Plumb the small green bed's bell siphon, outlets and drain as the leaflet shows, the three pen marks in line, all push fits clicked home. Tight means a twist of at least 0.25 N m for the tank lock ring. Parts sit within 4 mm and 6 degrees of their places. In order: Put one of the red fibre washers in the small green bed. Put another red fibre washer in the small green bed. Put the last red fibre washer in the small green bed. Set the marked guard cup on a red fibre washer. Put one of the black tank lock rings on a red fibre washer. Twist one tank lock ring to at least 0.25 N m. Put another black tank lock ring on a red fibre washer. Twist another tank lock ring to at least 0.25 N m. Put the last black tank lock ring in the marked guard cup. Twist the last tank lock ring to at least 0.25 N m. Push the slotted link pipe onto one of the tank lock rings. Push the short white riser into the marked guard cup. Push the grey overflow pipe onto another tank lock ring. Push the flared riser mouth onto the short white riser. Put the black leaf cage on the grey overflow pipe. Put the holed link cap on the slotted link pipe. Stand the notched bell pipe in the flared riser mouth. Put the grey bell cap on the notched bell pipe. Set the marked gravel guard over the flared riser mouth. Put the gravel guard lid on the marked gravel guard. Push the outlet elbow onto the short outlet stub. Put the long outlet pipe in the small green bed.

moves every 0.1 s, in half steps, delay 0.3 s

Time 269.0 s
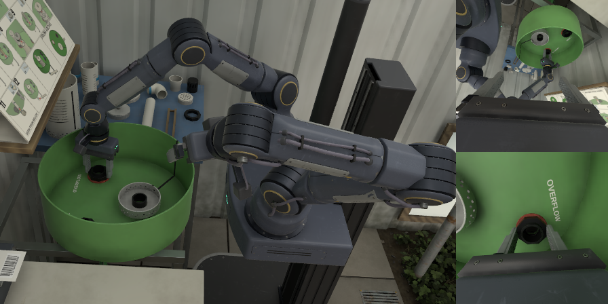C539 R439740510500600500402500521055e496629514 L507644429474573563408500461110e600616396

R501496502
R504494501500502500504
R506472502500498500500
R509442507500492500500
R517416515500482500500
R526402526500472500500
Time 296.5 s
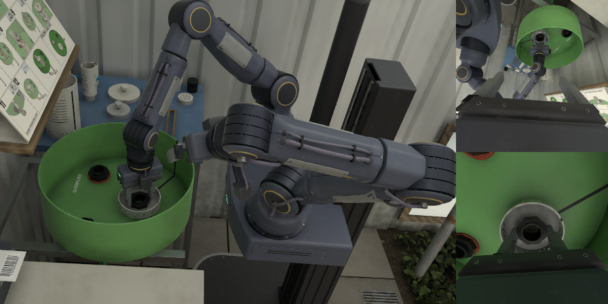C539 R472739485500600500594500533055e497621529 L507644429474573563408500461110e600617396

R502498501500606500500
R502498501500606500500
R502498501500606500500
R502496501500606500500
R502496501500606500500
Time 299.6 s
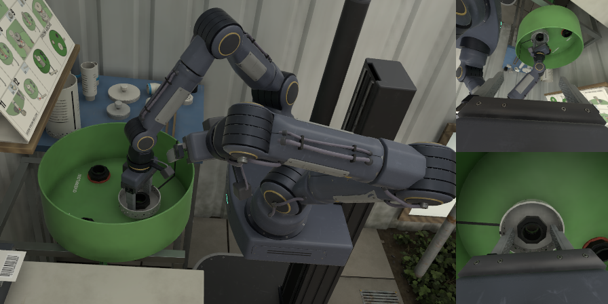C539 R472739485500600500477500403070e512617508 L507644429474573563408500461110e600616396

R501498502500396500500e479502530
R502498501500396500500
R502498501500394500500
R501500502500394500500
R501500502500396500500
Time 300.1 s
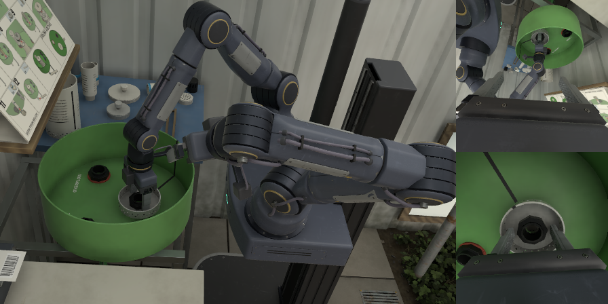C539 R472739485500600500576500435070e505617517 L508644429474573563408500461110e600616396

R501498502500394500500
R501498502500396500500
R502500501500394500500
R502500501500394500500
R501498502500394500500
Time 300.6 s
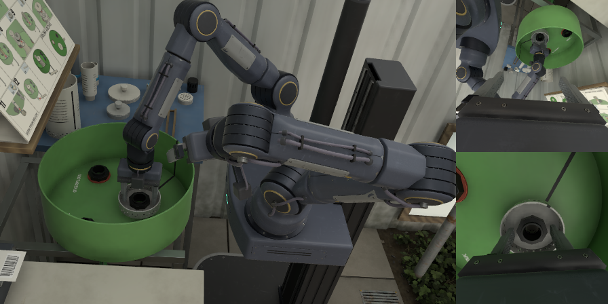C539 R472739485500600500596500527070e499620527 L508644429474573563408500461110e600616396

R501498502500394500500
R501500502500394500500
R502498501500396500500
R502498501500394500500
R501500502500402500500
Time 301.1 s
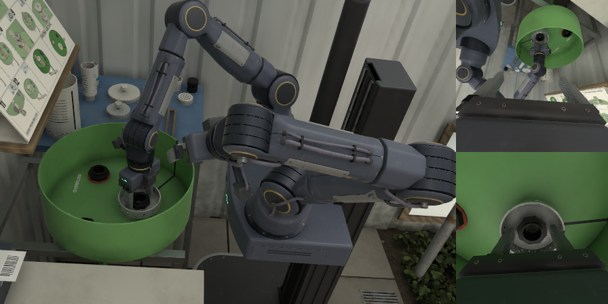C539 R472739485500600500541500591070e493625536 L507644429474573563408500461110e600616396

R501500502500436500500
hold
hold
hold
R501498502500500500472
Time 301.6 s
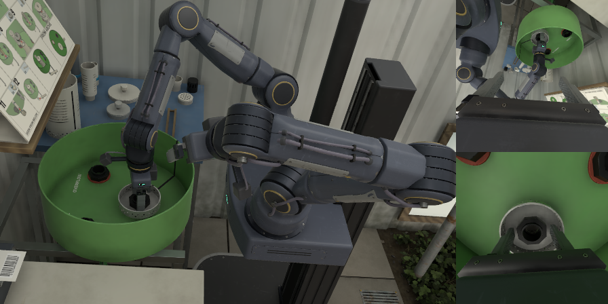C539 R472739485500600500475500597070e489629541 L507644429474573563408500461110e600616396

hold
hold
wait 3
R502498501500508500500
R502498501500544500500
R502498501499584502500
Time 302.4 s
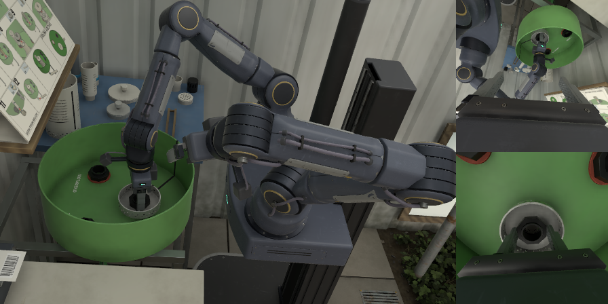C539 R472739485500600501475500597055e489629541 L508644429474573563408500461110e600616396

R502498501499604502500
R502498501499608502500
R502498501499606502500
R502498501499608502500
R502498501499610502500
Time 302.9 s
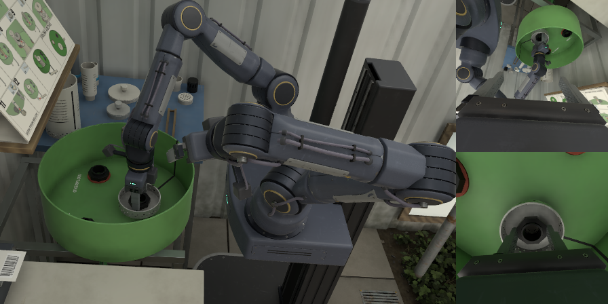C539 R472739485500600500536499593055e493625536 L507644429474573563408500461110e600616396

R502498501499608502500e528480460
R502498501499606502500
R502498501499608502500
R502498501499608502500
R502498501499608502500
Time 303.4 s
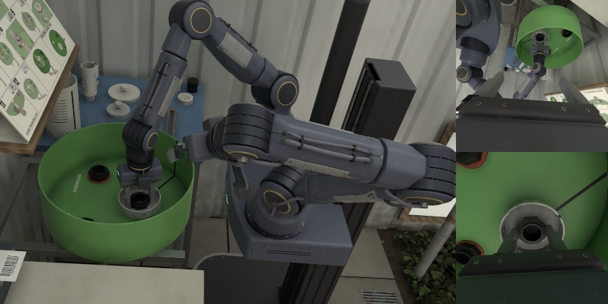C539 R472739485500600500598499521055e499620527 L507644429474573563408500461110e600617396

R502498501499608502500
R500498500502610501500
R500498500502608501500
R500496500501608502500
R500496500501606502500
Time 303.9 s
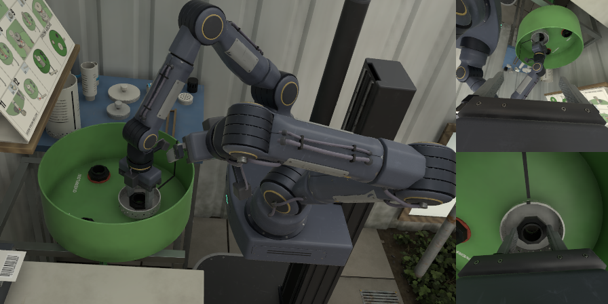C539 R472739485501600500563500422055e505617517 L507644429474573563408500461110e600616396

R500496500502610501500
R499496502502608501500
R499496502502606501500
R499496502502608501500
R501496502502608501500
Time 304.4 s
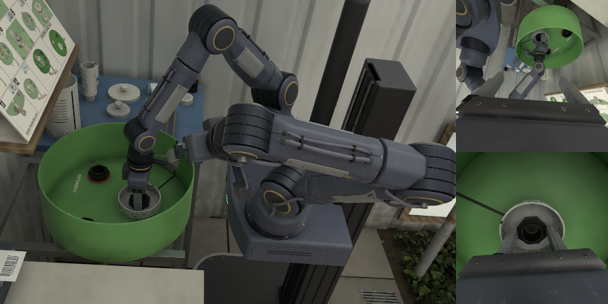C539 R472739485500600500469500405055e512617507 L508644429474573563408500461110e600616396

R501496502502610501500
R501496502502602501500
R501496502502564501500
R501496502500526500500
hold
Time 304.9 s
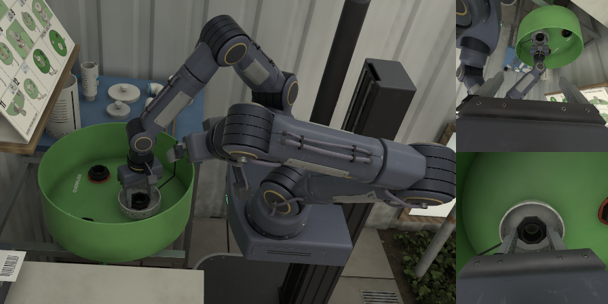C539 R472740485500600500404500472055e519619497 L507644429474573563408500461110e600616396

R501496502500512500500
hold
hold
R501496502500510500515
hold
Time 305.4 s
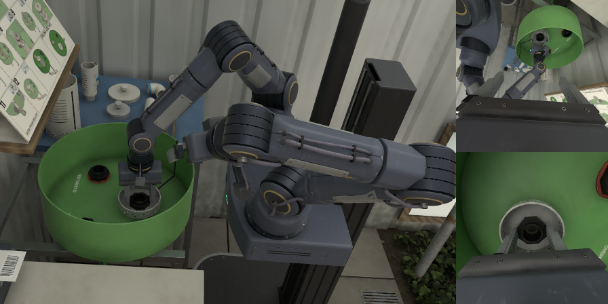C539 R472740485500600500402500479055e520620496 L507644429474573563408500461110e600616396

hold
hold
hold
hold
R501494502500502500496
R500472506500498500500
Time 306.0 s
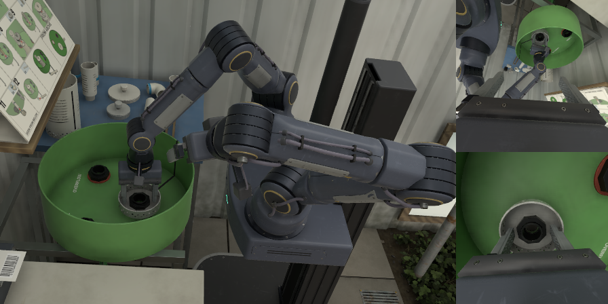C539 R472739485500600500401500483070e520620496 L508644429474573563408500461110e600616396

R496446513500494500500
R488426534504488501500
R479418554506482502500e524460532
R473422569508478502500e514462539
R468430578508476502500e504466547
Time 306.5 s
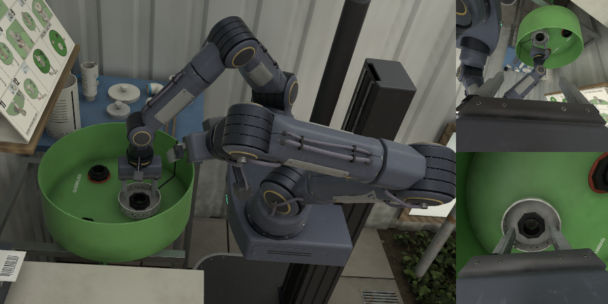C539 R471731487500600501402500480066e523614500 L508644429474573563408500461110e600616396

R463436587508476502500
R460442591508476502500
R460448593508476502500
R460454593507476504500
R459460597507476504500
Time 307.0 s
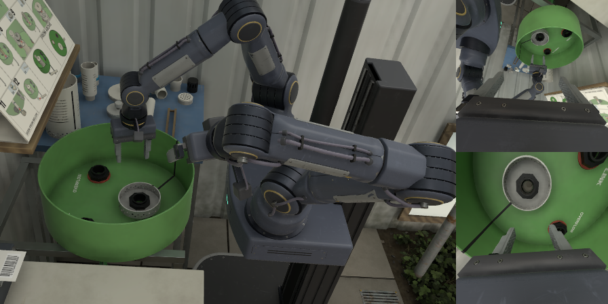C539 R461711509497600507409500458066e525605513 L508644429474573563408500461110e600616396

R456466600507478504500
R456474600507478506500
R456482598507476506500
R455492602507476506500
R455502602507478506500
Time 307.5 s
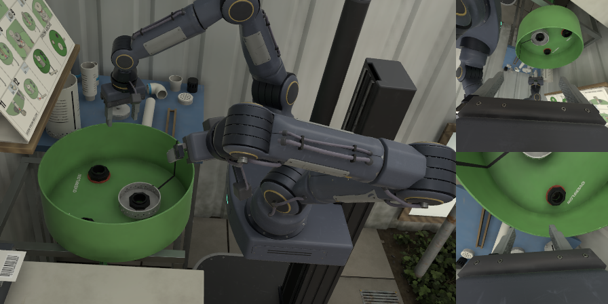C539 R450701532492599512419500441066e521601527 L507644429474573563408500461110e600616396

R455510604507478506500
R454516599505476505500
R456514600504476507500
R457508602504476507500
R457500604504476507500
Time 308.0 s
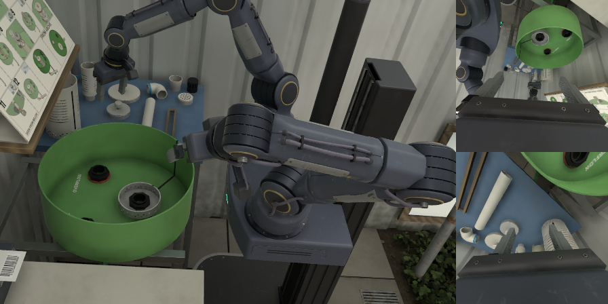C539 R436702561483598514436500423066e512604541 L507644430474573563408500461110e600616396

R457496602504476507500
R458490600504478507500
R458486598504478507500
R459492597504476507500
R458502592502478507500
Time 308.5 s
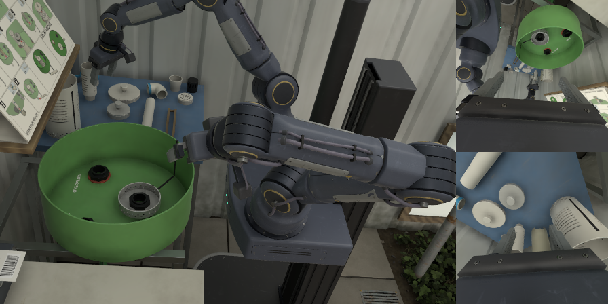C539 R424703589474596513454500411066e505611558 L507644430474573563408500461110e600616396

R464518569500486506500
R475526539501492504500
R487518517
hold
hold
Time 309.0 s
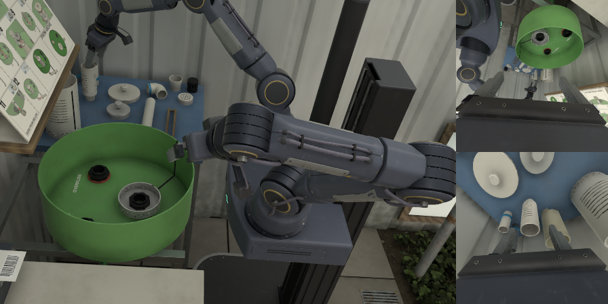C539 R415704608468594510468500405066e499621572 L507644430474573563408500461110e600616396

hold
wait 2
R502498499
R501498496
hold
hold
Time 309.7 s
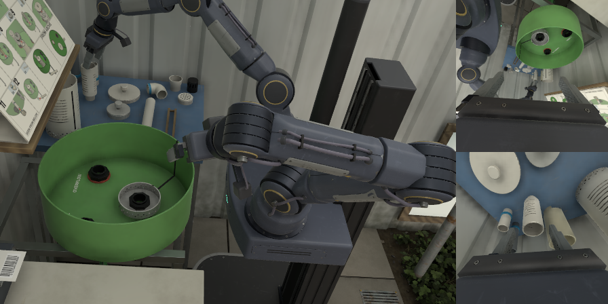C539 R413706609468594511469500405066e499622572 L507644430474573563408500461110e600616396

hold
R497516503
R491534504
R488544505
R486540505
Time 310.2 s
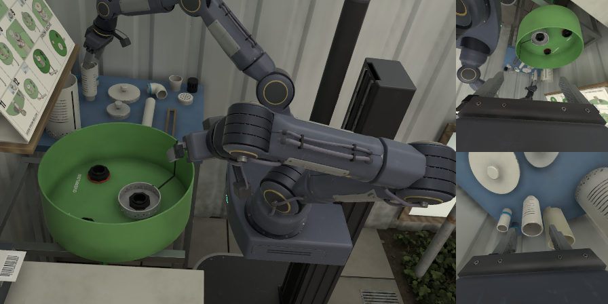C539 R413707609467594511469500405066e498623572 L508644430474573563408500461110e600616396

R488538505
R490536506
R495520503
hold
R502498501
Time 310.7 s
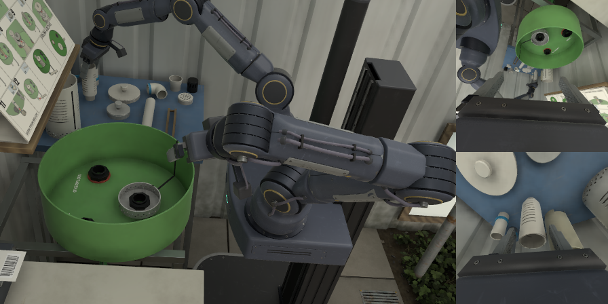C539 R409718610468594511469500405066e493631574 L507644430474573563408500461110e600616396

hold
R502498501500500500469
hold
hold
hold
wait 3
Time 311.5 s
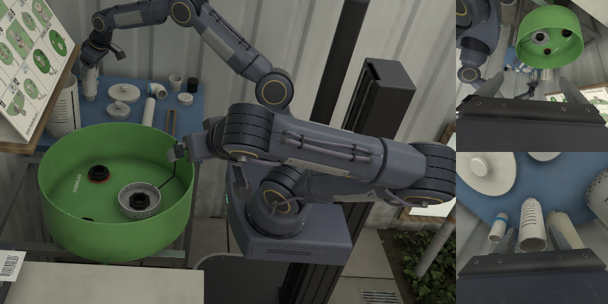C539 R409719610468594511469500405055e493631574 L507644430474573563408500461110e600616396

hold
R502496499
R506478485
R513456468500496500500e518462474
R524440444500492500500
R533438424500490500500
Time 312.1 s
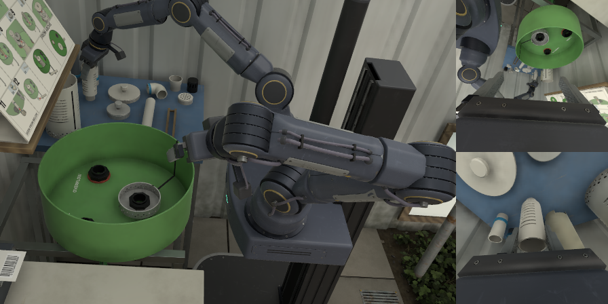C539 R410716608467594511469500405047e494630573 L507644430474573563408500461110e600616396

R539440413500488500500
R540444409500486500500
R541448405500486500500
R541450405500486500500
R540454407499488498500
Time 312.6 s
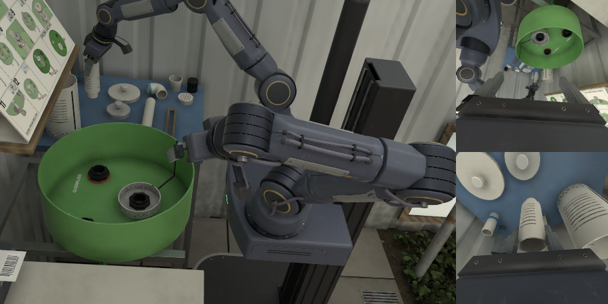C539 R417702590466594508478500402047e504613564 L508644430474573563408500461110e600616396

R541454405499488498500
R541456403500486500500
R541456403500486500500
R539456403500486500500
R537460402500486500500
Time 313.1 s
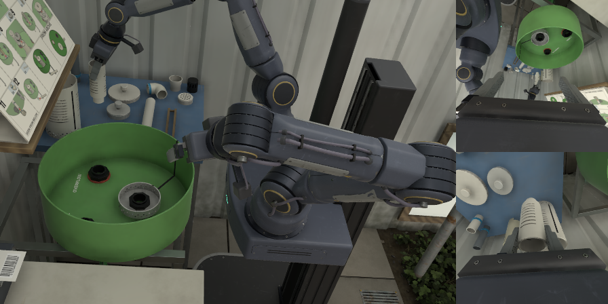C539 R429689562466594503492500400047e519601556 L507644430474573563408500461110e600616396

R534462399498486499500
R532464399498488499500
R526474399500488500500
R518486399500488500500
R505504400500486500500e490504454
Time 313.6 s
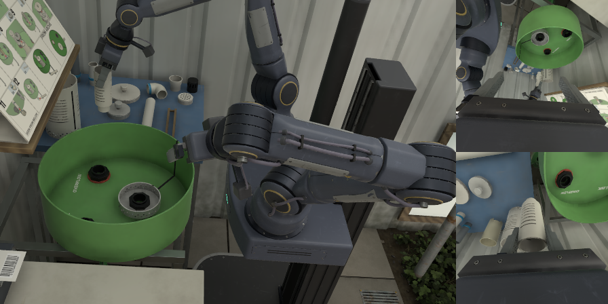C539 R437680537466594499503500400047e529595550 L507644430474573563408500461110e600616396

R493522405500488500500
R491534404500488500500
R497536399498486499500
R500536396498486501500
R502536397499488502500
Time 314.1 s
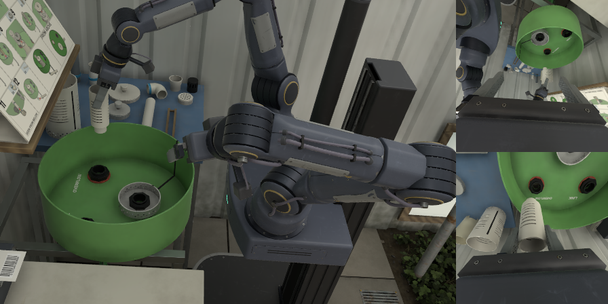C539 R438683511466594496514501401047e526597538 L507644429474573563408500461110e600616396

R504538395500486500500
R505538398500486500500
R506540402498488499500
R506542402498486501500
R505546406499486502500
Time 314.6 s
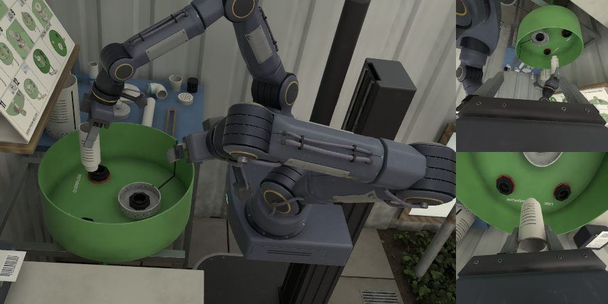C539 R438693482467594492526501403047e519604522 L507644429474573563408500461110e600616396

R505552414500488500500
R504552439500492500500
R503542466
R501522488
R502506499
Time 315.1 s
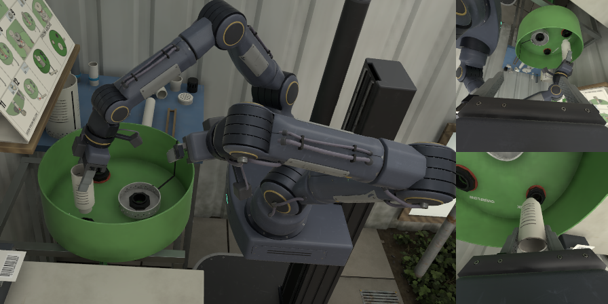C539 R439708458468594488537501407047e514615508 L507644429474573563408500461110e600616396

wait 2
R501498502
hold
R501498504
hold
R501498504
hold
